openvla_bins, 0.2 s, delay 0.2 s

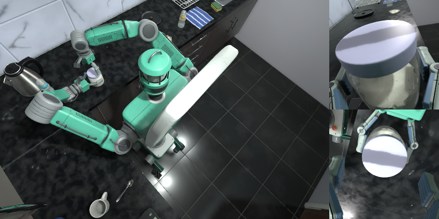R -434 -247 1059, -10 40 91, -81 -57 16, 99. L -439 -216 1141, 60 -61 53, 78 60 -19, 85. Base. Camera 1113, 10 -40 -91

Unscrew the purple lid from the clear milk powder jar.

128 131 134 128 128 128 218 128 128 128 128 128 128 165 128 128 128
